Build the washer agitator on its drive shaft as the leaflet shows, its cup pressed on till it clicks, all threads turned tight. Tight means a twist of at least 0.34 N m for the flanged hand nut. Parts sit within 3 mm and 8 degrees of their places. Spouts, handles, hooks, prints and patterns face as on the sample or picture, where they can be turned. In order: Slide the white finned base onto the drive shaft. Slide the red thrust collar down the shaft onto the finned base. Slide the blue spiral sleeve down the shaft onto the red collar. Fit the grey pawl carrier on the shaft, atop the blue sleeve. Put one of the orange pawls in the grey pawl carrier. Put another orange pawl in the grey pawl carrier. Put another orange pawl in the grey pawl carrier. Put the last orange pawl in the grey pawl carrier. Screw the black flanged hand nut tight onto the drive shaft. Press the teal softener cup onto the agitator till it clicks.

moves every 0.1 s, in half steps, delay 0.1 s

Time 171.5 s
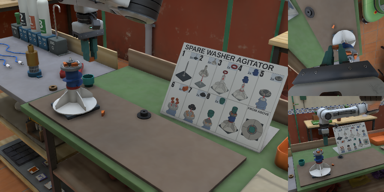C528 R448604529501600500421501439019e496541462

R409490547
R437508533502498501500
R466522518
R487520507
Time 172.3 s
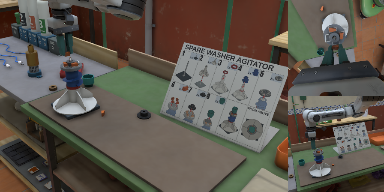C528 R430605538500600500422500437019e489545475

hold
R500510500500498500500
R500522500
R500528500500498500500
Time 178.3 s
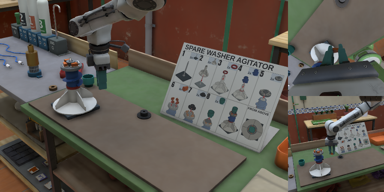C528 R463623518500600501533500406019e503525452

R469394524498476499500e504416539
R448416543499476502500
R428440559499474502500
R420474566500476500500
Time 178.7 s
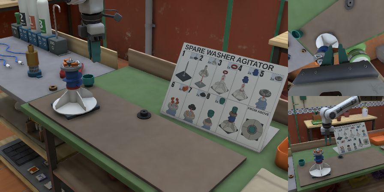C528 R454602525500600500550500414019e502512464

R426500563500480500500
R451522542500484500500
R475530521502490501500
R491524504502496501500
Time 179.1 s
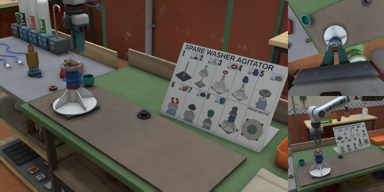C528 R441603536500600499562499422019e496516478

R497510501
R500502500
hold
hold
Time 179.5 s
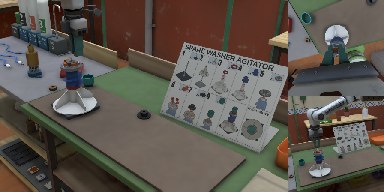C528 R440605537500600500563500422019e496517478

hold
R500510500
R500522500
R499528502e494516508
R500526500e494514506
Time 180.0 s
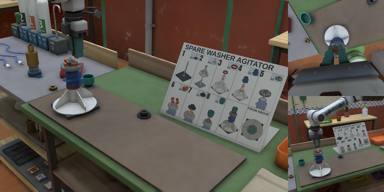C528 R440609537500600500563500422019e495520478

R500522500e496512503
R498516499
hold
R500502500
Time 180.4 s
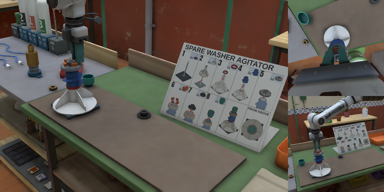C528 R440613537500600500563500422019e495521479

hold
hold
R500502500500500500510
R500502500500500500508
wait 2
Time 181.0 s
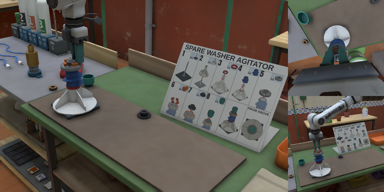C528 R440613537500600500563500422022e495521479

hold
hold
hold
hold
R500482500
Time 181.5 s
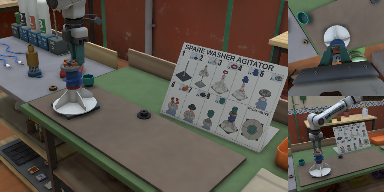C528 R440613537500600500563500422027e495522479

R504466497500500500523
R520456492500496500500
R542458484500492500500
R577482475500490500500
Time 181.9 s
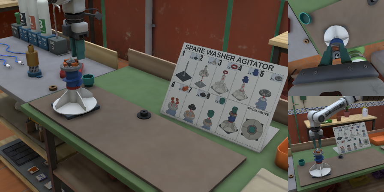C528 R443606536500600500564500423035e498515475

R602516466500486500500
R613546462500484500500e523498431
R611564461500484500500
R608574462500484500500
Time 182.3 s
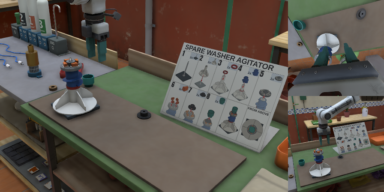C528 R465611529500600500572500431050e503514460

R603580464500484500500
R599584467501484498500
R597586467501484498500
R589588468500484500500e493564471
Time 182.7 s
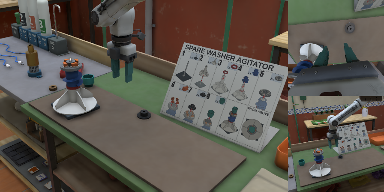C528 R487629521500600500580500440050e503522452

R578586473500486500500e487578466
R550572483501488498500e483576477
R524554493501492498500e485552490
R508530498
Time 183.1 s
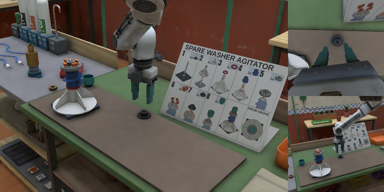C528 R501646516500600500585500448050e500537447

hold
R499500502
hold
hold
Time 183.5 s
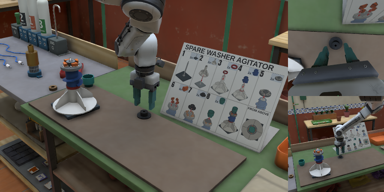C528 R501648516500600500586500448050e500538447

hold
R498508499
R498520499
R497530501
R497532501500500500460e486534501
